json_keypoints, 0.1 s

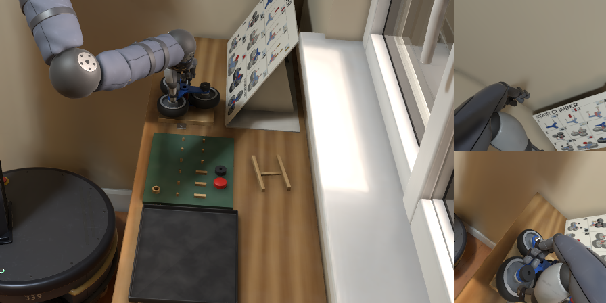R 402 -196 838, 1 0 -100, 23 97 0, 35, tips 14 22 124, 24 72 125, 7 72 125, -10 40 66, -21 39 60. L 610 -24 1313, 0 0 -100, -100 0 0, 96, tips 15 12 123, 21 -106 124, 4 -106 125, -13 -107 122, -28 -104 102. Camera 111 -1605 1815, 24 74 -63, 97 -24 8
{"right": {"points": [400.6, -195.4, 958.2, 395.4, -222.5, 838.3, 407.7, -169.1, 838.2], "thumb": [14.5, 22.0, 124.0], "index": [24.1, 71.7, 125.2], "middle": [6.6, 72.0, 125.0], "ring": [-9.7, 40.0, 65.7], "little": [-21.4, 39.1, 59.7]}, "left": {"points": [609.9, -23.8, 1432.8, 551.9, -23.6, 1312.8, 667.9, -23.5, 1312.7], "thumb": [15.1, 12.0, 123.1], "index": [21.1, -105.7, 124.2], "middle": [4.0, -106.2, 125.3], "ring": [-12.5, -106.9, 121.5], "little": [-28.1, -104.4, 102.2]}}

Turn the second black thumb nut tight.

{"right": {"points": [402.0, -194.8, 958.8, 408.1, -221.1, 838.7, 395.6, -168.0, 838.9], "thumb": [14.5, 22.1, 124.0], "index": [24.1, 71.8, 125.2], "ring": [-9.8, 40.8, 64.9], "little": [-21.1, 38.3, 59.1]}, "left": {"points": [610.5, -23.0, 1432.6, 552.3, -23.0, 1312.7, 668.3, -22.9, 1312.5]}}
